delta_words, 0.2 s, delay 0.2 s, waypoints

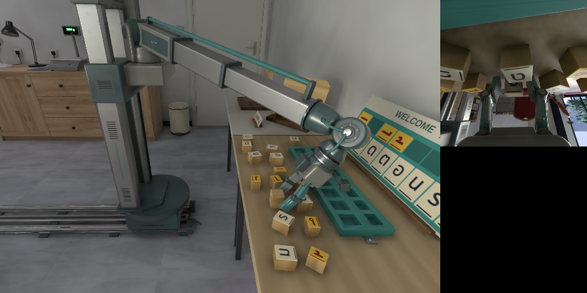R 176 397 476, -54 84 3, -6 0 -100, 50. Base. Camera 421, 1 46 89, 100 -1 0

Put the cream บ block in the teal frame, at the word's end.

R left 1 tipaway 0 close 40 B500500500
